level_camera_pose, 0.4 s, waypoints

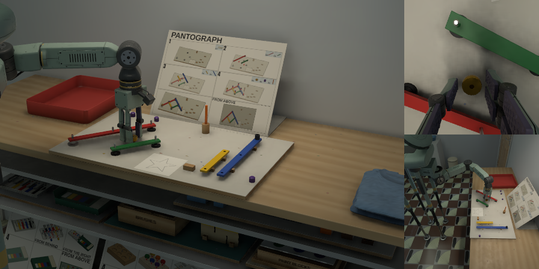R -204 716 1696, 0 100 0, -62 0 -79, 40. Base. Camera 753, 0 39 92, 100 0 0
R449679674500600500438500421040 B500500500

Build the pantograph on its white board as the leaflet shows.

R453668671507599508431511428037
